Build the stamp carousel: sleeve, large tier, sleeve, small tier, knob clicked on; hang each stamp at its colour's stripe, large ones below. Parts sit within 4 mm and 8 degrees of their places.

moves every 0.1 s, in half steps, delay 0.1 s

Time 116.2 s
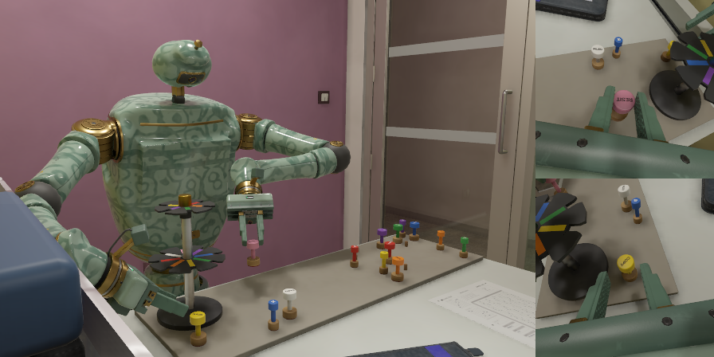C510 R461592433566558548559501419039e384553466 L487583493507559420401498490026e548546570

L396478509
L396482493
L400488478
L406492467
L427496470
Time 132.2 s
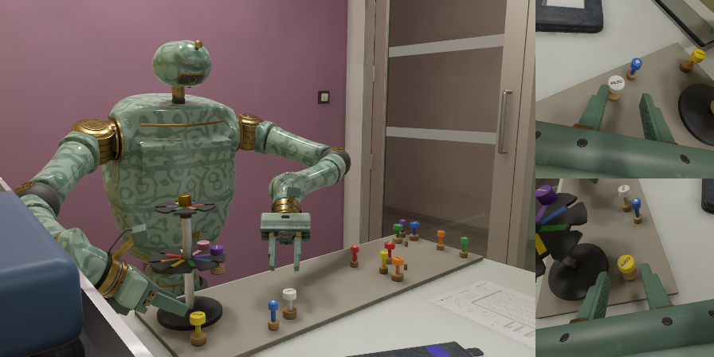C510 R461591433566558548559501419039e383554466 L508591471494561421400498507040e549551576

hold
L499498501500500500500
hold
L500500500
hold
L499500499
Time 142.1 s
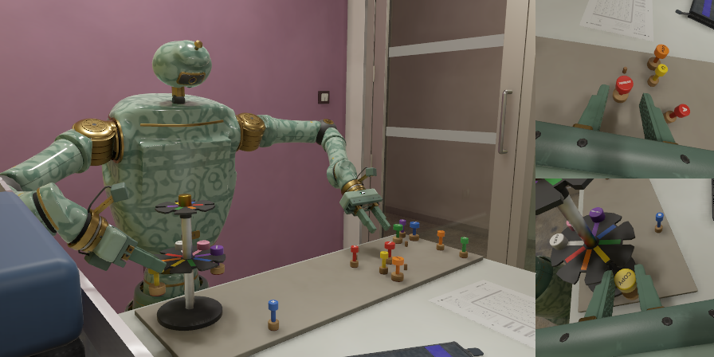C510 R450576443565558549559501419026e364550468 L577593544538559429412498452041e551533651

R512502529500500503500 L510516480
R513502530 L511520475
R512504529500500500500 L511520475
R510504528 L511518478
R499502526 L509514481
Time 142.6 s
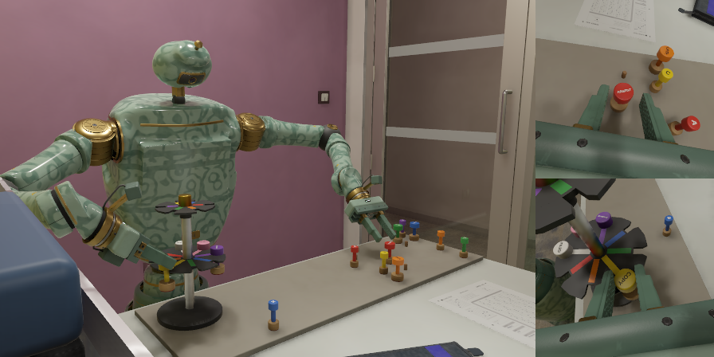C510 R454578451565559548559501419026e362552469 L580598538538559429412498452041e553538645

R483502522 L508512485
R470500522 L505506491500502500500
R469500526
R473500530 L500498500500500500484
R478500531
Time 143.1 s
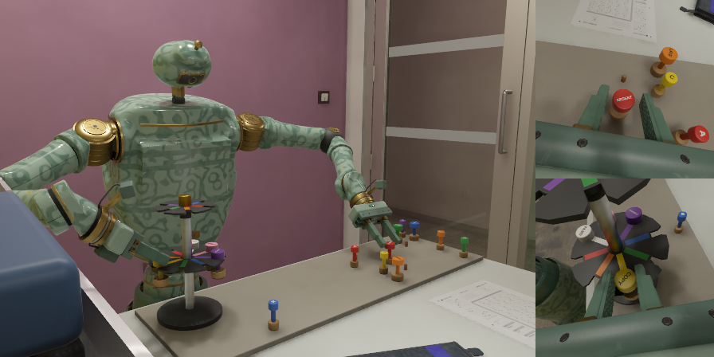C510 R448578457565559548559501419026e354552472 L581600535537559428412498453041e555540641

R484502524
R495502512
hold
hold
R500500500500500500510
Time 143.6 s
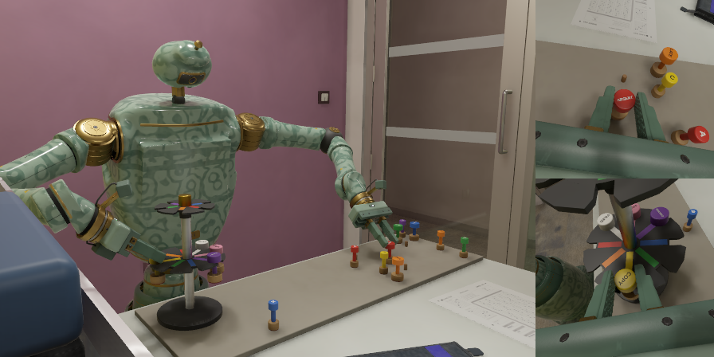C510 R446579461565559548559501419026e350551474 L581600535537559428412498452027e555540641

hold
hold
R499500501
hold
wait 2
R490490494 L490478496
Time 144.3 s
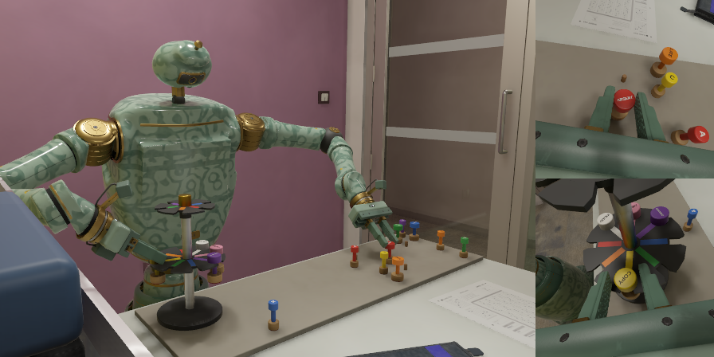C510 R446579461565559548559501419036e350551474 L581600535537559428412498452027e555540641

R481480486 L478456489500502500500
R477472469500502500500 L457442476500504500500
R482470454501506501500 L440436462500506500500
R498478439500512500500 L429434456500508500500
R516486428500518500500 L425434455500510500500e513492464
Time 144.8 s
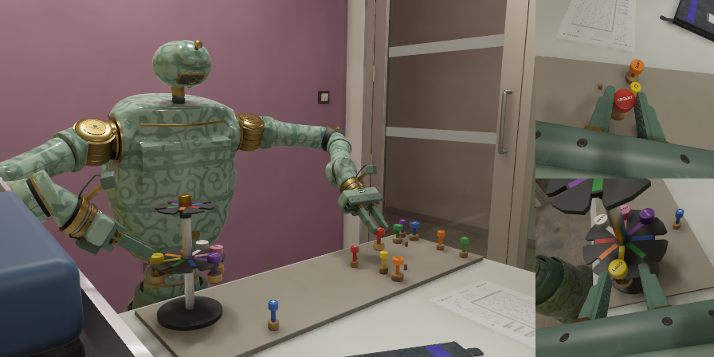C510 R442573453566559547556502417036e349549473 L570587528535559427410498456027e555538640

R527490425500520500500 L422438455500508500500
R531492423497520500500 L419442455500508500500
R534492423497522500500 L412452457500510500500
R532492424500522500500 L405464459500510500500
R528492429500520500500 L401480463500508500500
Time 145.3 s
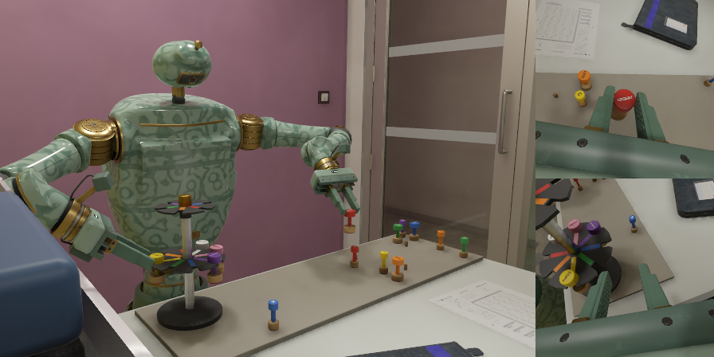C510 R449570432574559534540502408036e360549468 L548572517528559425407498463027e559538627

R525494436497518500500 L399492466500508500500
R520496453497514500500 L396500469500508500500
R514496469497510500500 L395506471500510500500
R506498484 L395508471499510501500e484518403
R502498494500502500500 L395508471499508501500
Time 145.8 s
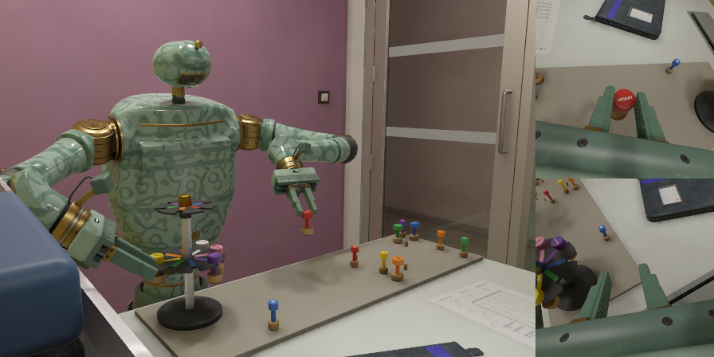C510 R454569419577559524529501404036e371547465 L520571508522560423404498471027e560543603

L394508472500508500500
L394508472500508500500
L396508472500508500500
L395508474500510500500
L394508472500510500500
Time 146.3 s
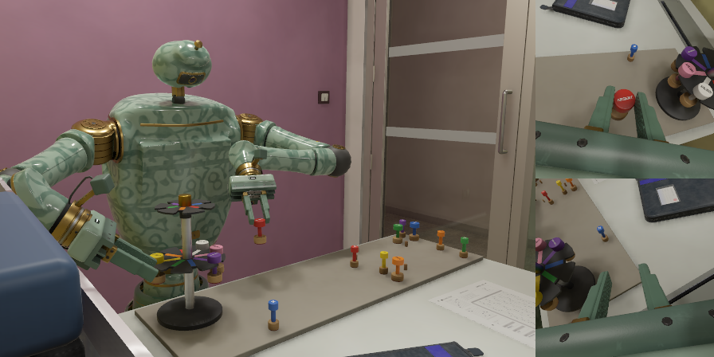C510 R455569418577559524528502404036e372546465 L491574500516560422402498478027e550549575

L395508474500508500500
L395508474499508501500
L395508474500508500500
L398508473500508500500
L402506475500508500500
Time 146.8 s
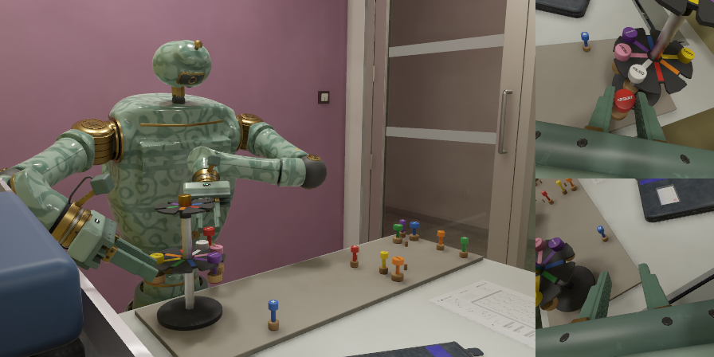C510 R455569418577559524528501404036e372546465 L462576492511560421401498485027e529553552

L424504480499508501500
L448504489
L476502494
L493500499500502500500
hold
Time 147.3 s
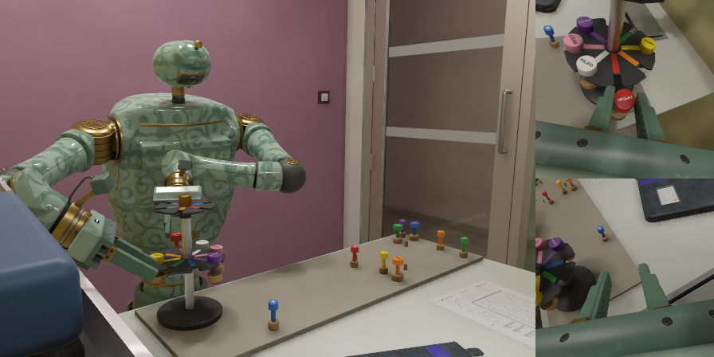C510 R455569418577559524528501404036e372546465 L447578488507560420401498489027e514554544

L501498501
hold
hold
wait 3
L508498488
L513500474
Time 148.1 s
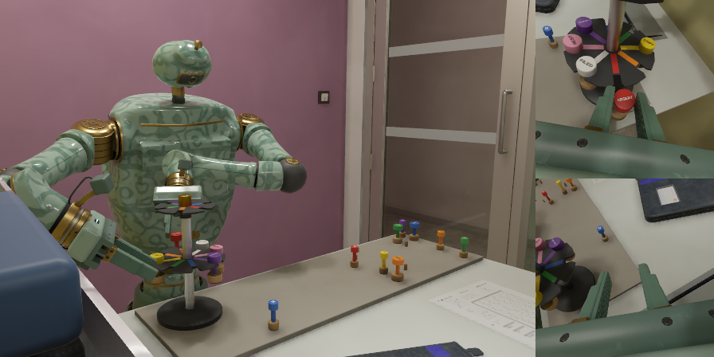C510 R455569418577559524528501404036e372546465 L447578488506560420401498490027e515554544

L514502469
L514502472
L513502474
L511502478
L516502491501510501500
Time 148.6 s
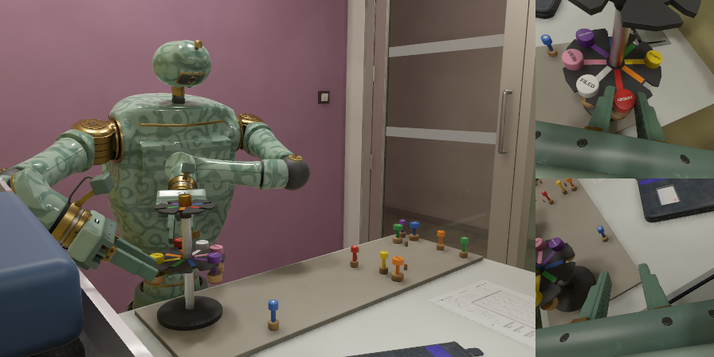C510 R455569418577559524528501404036e372546465 L451578480507560420401498490027e517552544

L523500504501522501500
L529500510500528500500
L529500507500530500500
L528500501500528500500
L528500498500528500500
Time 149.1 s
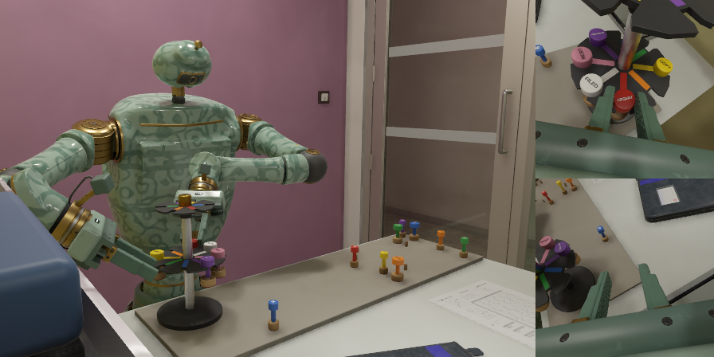C510 R455569418577559524528501404036e372546465 L458579480489560421401497512027e529549551

L528500495500530500500
L528500493500530500500
L528500490500526500500
L523498489500522500500
L514500491499514501500
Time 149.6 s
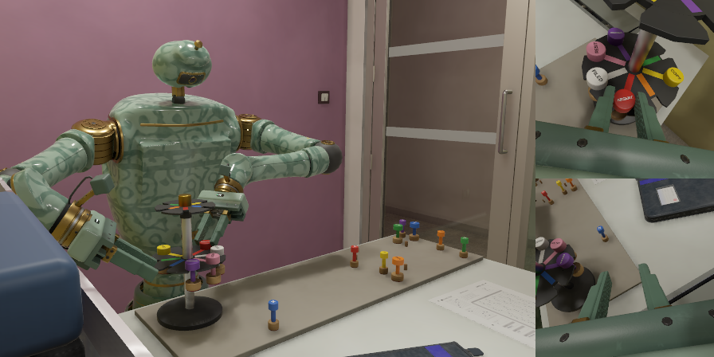C510 R455569418577559524528501404036e372546465 L465579478469560426407497537027e541544560

hold
L500502500500500500500
L499500501500500500510
hold
hold
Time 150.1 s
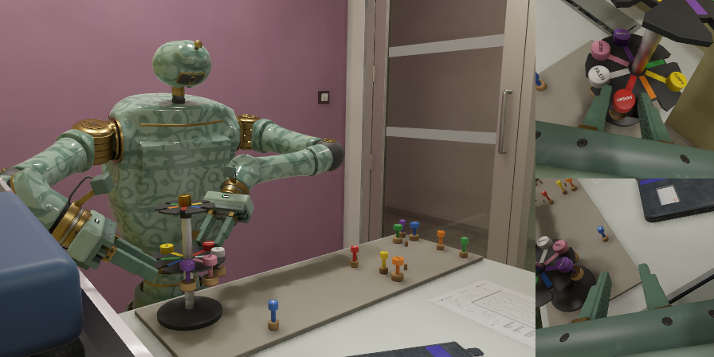C510 R455569418577559524528501404036e372546465 L466579477465559427409497541037e542543562

hold
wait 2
L507484519
L521474537500498500504
L548476545503492500500
L575488545503486500500
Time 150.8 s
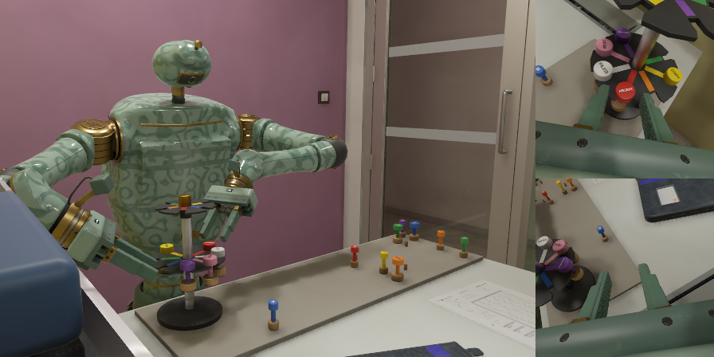C510 R455569418577559524528501404036e372546465 L470576482466559427408497540041e545541565

L596502540503482500500
L604514534504480498500
L605520532506478500500
L604520531506476500500
L605518529504476498500
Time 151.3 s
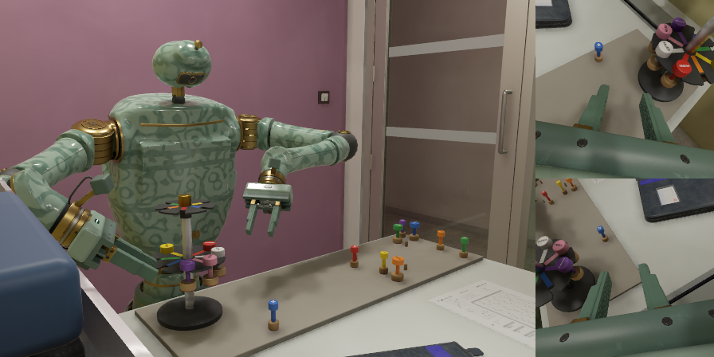C510 R455569418577559524528502404036e372546465 L496578492480562424403496522041e556539584

L607516530504478498500
L605516532503478500500
L604518531503476500500
L604518531504476498500
L605518532506478500500
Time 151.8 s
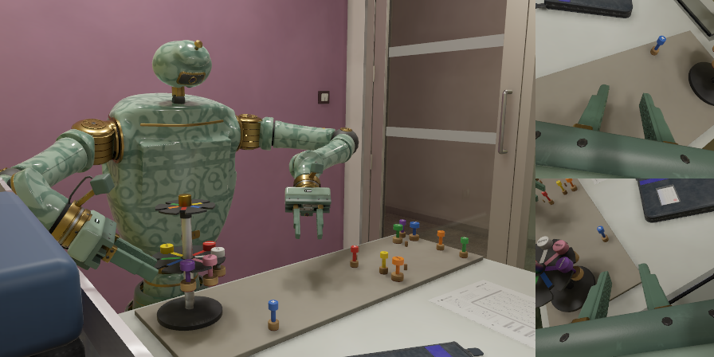C510 R455569419577559524528501404036e372546465 L525583500497565424400496500041e561538604

L605518532506478500500
L605516532504478498500
L604516533504476498500
L604516533504476498500
L601516531504478498500
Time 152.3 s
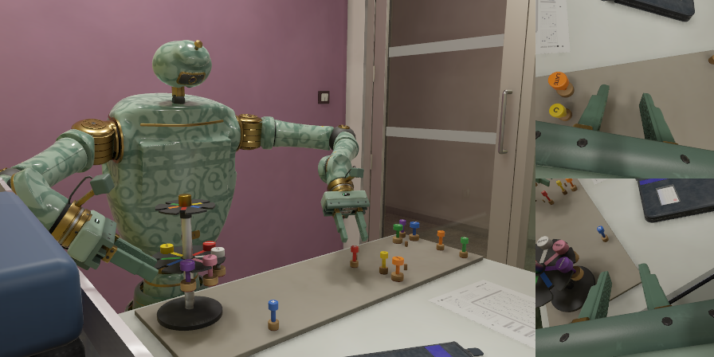C510 R455569418577559524528501404036e372546465 L554588508513568428402497479041e561537617

L597516530503480500500
L575512524503484500500
L552506517501488499500
L527502508501492499500
hold
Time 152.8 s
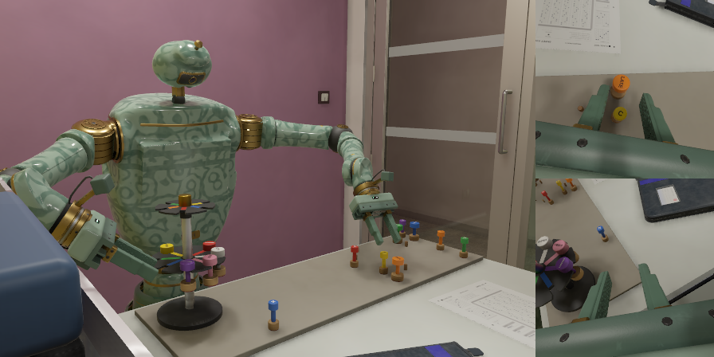C510 R455569418577559524528501404036e372546465 L575592514524569432406498465041e560537622

hold
hold
hold
L502510489
L507524477
L511530470
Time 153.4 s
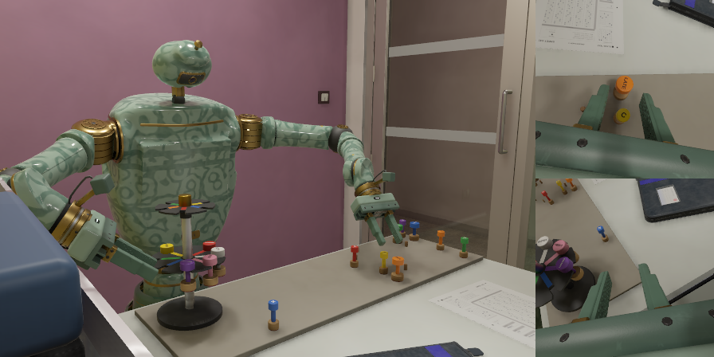C510 R455569419577559524528501404036e372546465 L576592513525570433407498464041e561537621

L511530470499500499500
L508524475
L506518484
L504508493
hold
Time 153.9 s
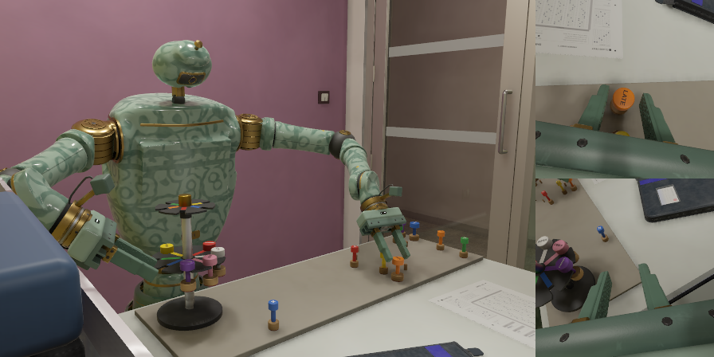C510 R455569418577559524528501404036e372546465 L578600506525569432407498464041e561541613

hold
L499498501500500500484
hold
hold
hold
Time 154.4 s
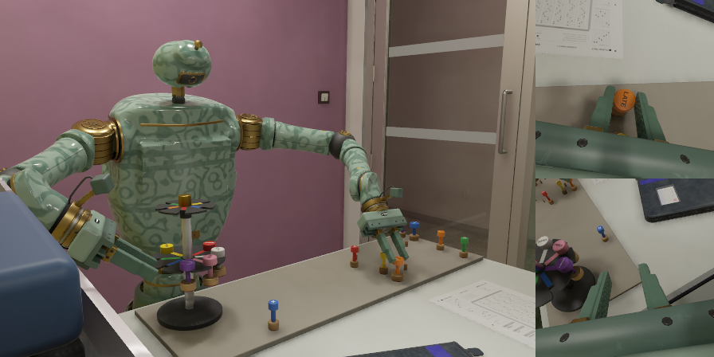C510 R455569418577559524528501404036e372546465 L578600505525569432407498464027e561541612

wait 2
L487482499500502500500
L467468498500504500500
L436470494500508500500
L409480488500510500500
L396482485500512500500
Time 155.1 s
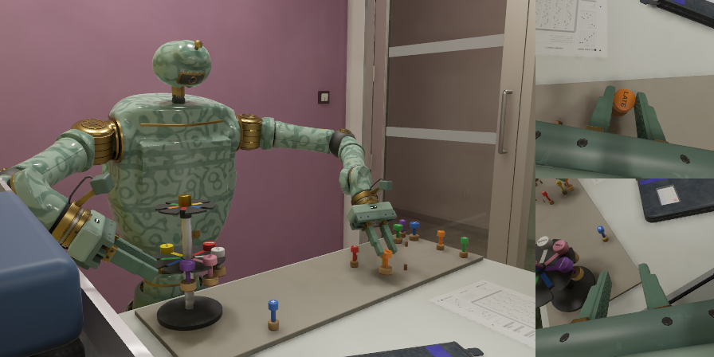C510 R455569419577559524528501404036e372546465 L568595505522569431405498468027e561540613

L393482485500514500500
L392484487500514500500
L392484487500514500500
L393484485500512500500
L393482485500512500500e496500451
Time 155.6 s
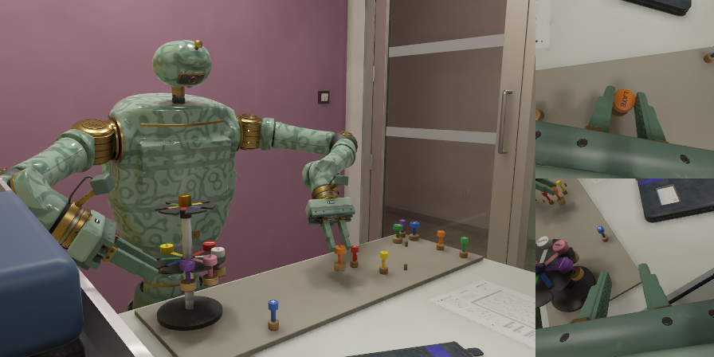C510 R455569418577559524528502404036e372546465 L539591501514569429402499480027e560541607

L392482487500514500500e492498445
L393484488500514500500
L394484486499514501500
L393482485500514503500
L393482485501514501500
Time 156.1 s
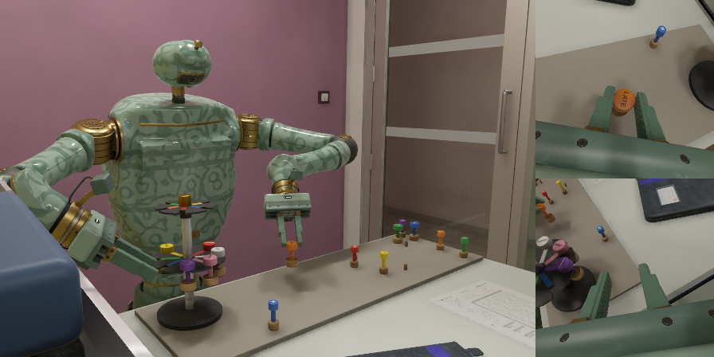C510 R455569418577559524528501404036e372546465 L510587497504569428400498492027e558542591

L392482487500514500500
R499498501 L393482488500512500500
L393482488500512500500
L393482488500514500500
L394482486500514500500
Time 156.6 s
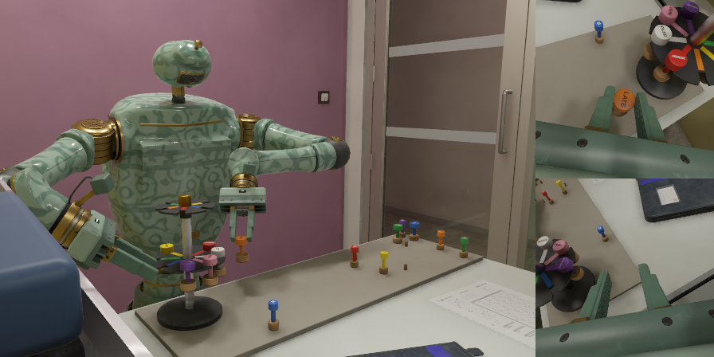C510 R455569419577559524528501404036e372546465 L480582494496570429400498505027e548542569

L396482488499514501500
L400484489499512501500
L422486492500510500500
L446490495500506500500
L472494499
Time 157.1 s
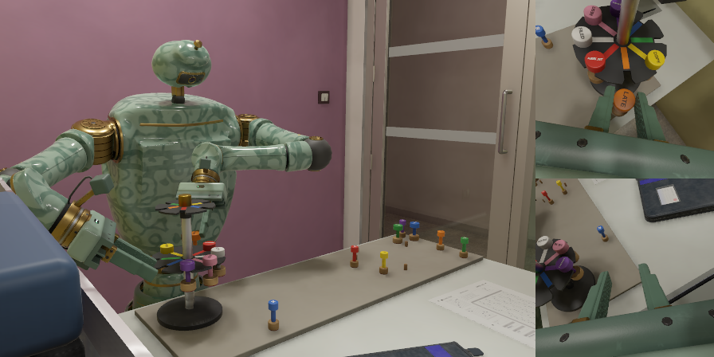C510 R455569418577559524528502404036e372546465 L455578490488570430401498515027e532540551

L492498501499502501500
hold
hold
L503500487
L505502473501500499500
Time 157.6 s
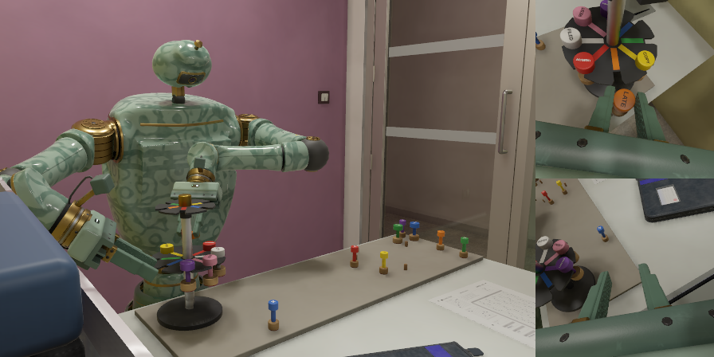C510 R455569419577559524528501404036e372546465 L453578490487569429401498516027e530540550

L505502467
L504502469
L504502471
L506502476
L513502488500504500500
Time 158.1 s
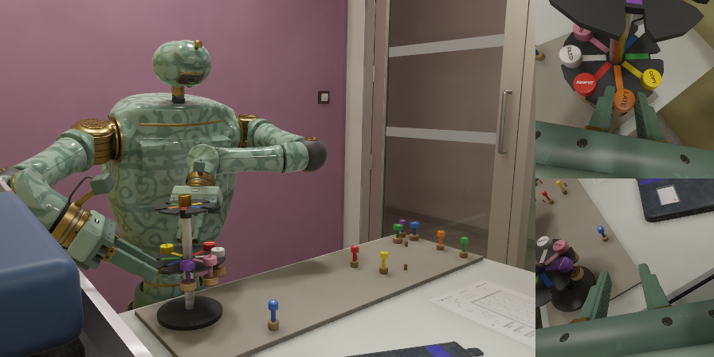C510 R455569419577559524528501404036e372546465 L455579481487570430401498516026e528540548

L524500497500510500500
L530498500500514500500
L531500498500514500500
L529500494500514500500
L529500491500514500500
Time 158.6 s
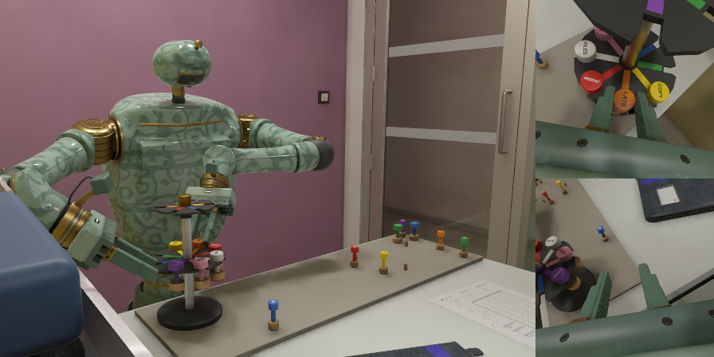C510 R455569419577559524528501404036e372546465 L461579479480570432404498526027e534540553

L528498487500514500500
L525498484500514500500
L522500485500514500500
L519500485499512499500
L509500490
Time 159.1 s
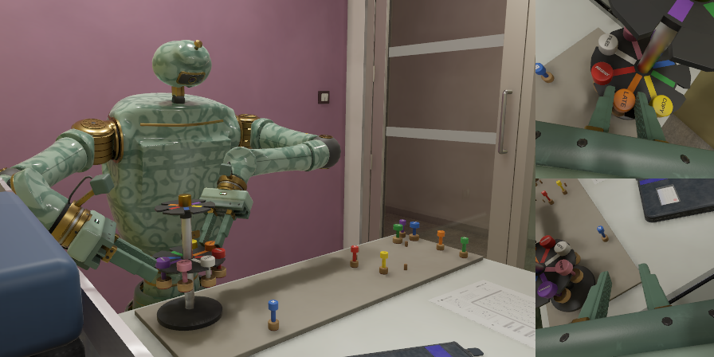C510 R455569418577559524528501404036e372546465 L468579475471570435408498539026e539540558

L501502496500502500500
hold
L499500501500500500510
hold
hold
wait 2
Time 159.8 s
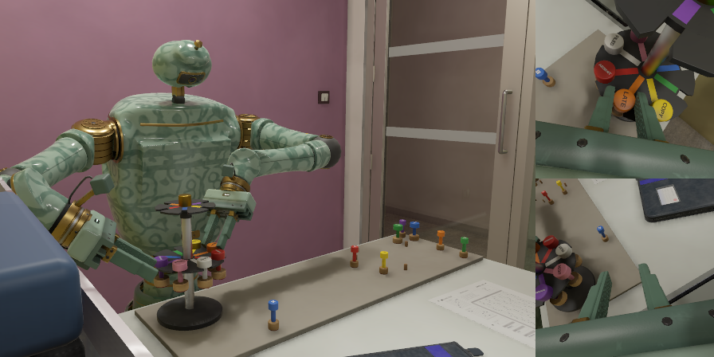C510 R455569419577559524528501404036e372546465 L469579474470570435409499541027e540540558

hold
hold
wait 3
L507482517
L518466537500498500504
L540468557501494499500
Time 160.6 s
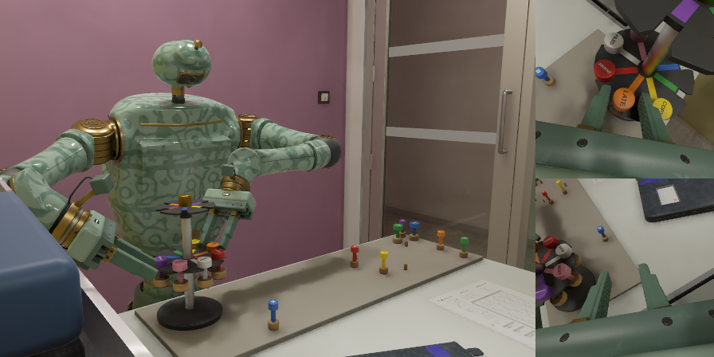C510 R455569418577559524528502404036e372546465 L469578475470570435409499541037e541539559

L562480569503488500500
L575496572504482501500
L584506572507480501500
L586512571507480501500
L586512571507480501500
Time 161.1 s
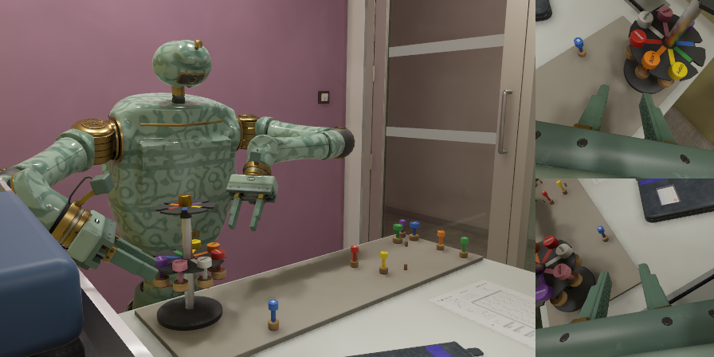C510 R455569419577559524528502404036e372546465 L486574493478572434404497529041e553535577

L586512571507478501500
L586512571506478500500
L587514574506480500500
L587512574507480501500
L585512573507478501500
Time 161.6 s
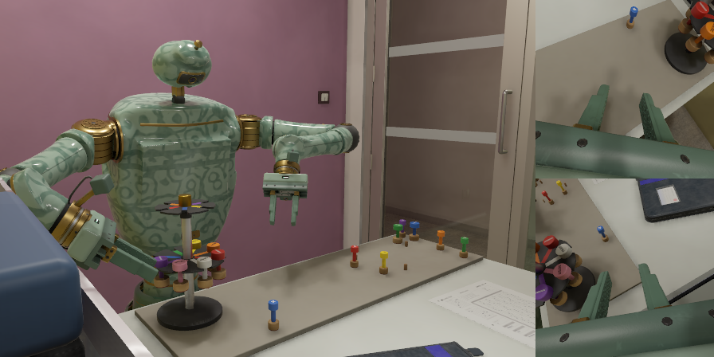C510 R455569419577559524528502404036e372546465 L510578512490575434401496510041e561534604

L585512573507478501500
L588512573507478501500
L588512573507480501500
L585512573507480498500
L585512573507478498500
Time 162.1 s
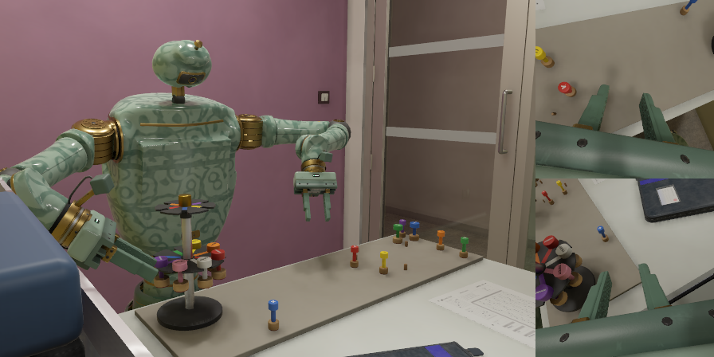C510 R455569419577559524528502404036e372546465 L534581531502579438401495490041e558532633

L585512573507478501500
L587512574506478502500
L585512573504478501500
L584510572506480500500
L584510572507480501500
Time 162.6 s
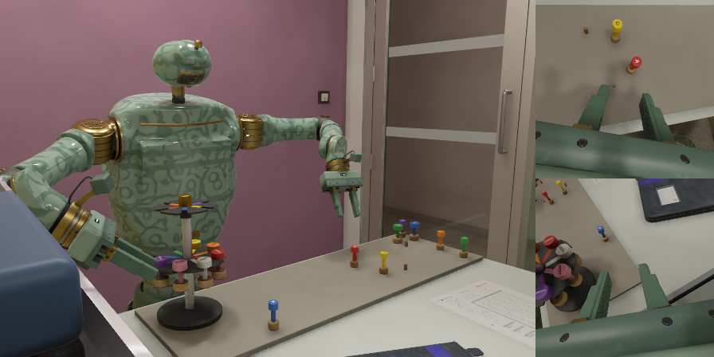C510 R455569419577559524528501404036e372546465 L557585551514582444405495470041e549530654

L584510572507478501500
L584512572506478500500e476500533
L584512572506480500500
L584510572506480500500
L578510569506480500500
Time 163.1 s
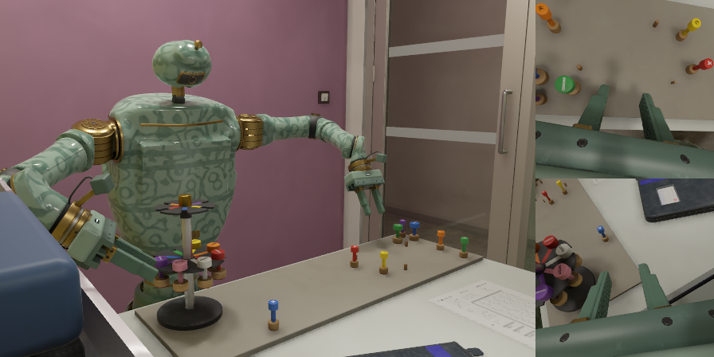C510 R455569419577559524528501404036e372546465 L581588570523585452412497452041e542529663

L561508554506484500500
L542504537504488498500
L521500519
L506500508
hold
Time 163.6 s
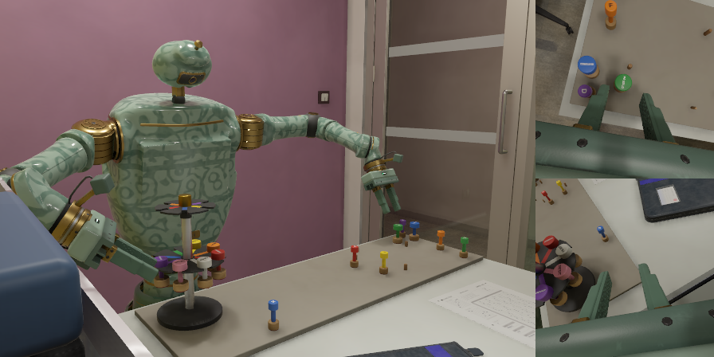C510 R455569419577559524528501404036e372546465 L596590582529586458419499441041e540528665

hold
L499498499
hold
L501506496
L506522490
L512534484
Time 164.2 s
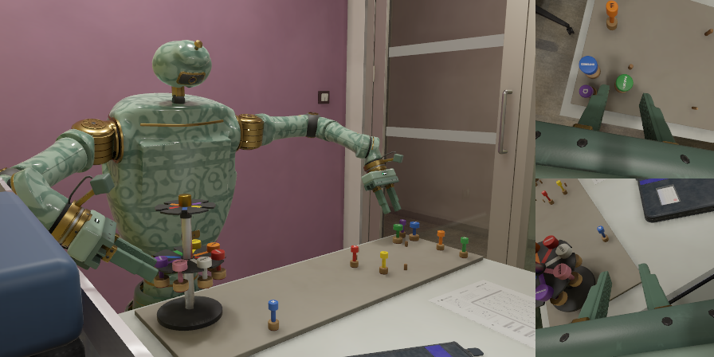C510 R455569419577559524528501404036e372546465 L596590582529586458419499441041e541528665

L513540482501500501500
L512534484
L509526487
L505518491
hold
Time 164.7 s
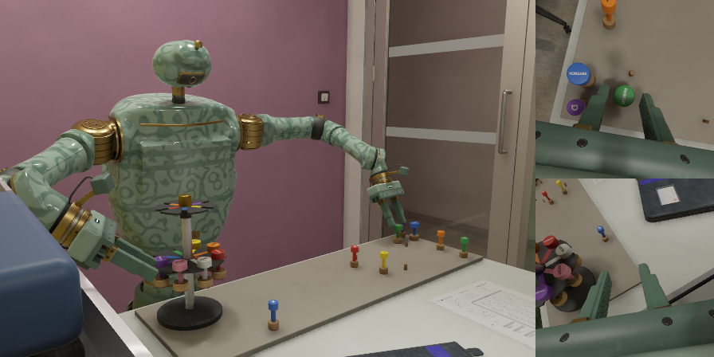C510 R455569419577559524528501404036e372546465 L599600578529587459419499441041e546529658

hold
hold
L501498501500500500484
hold
hold
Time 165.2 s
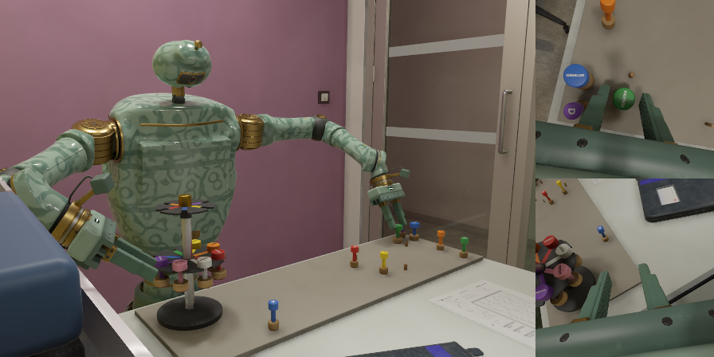C510 R455569419577559524528501404036e372546465 L599601577529587459419499441027e546530658

hold
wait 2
L488480495
L475464483500502500500
L448462465500506500500
L426466448500508500500
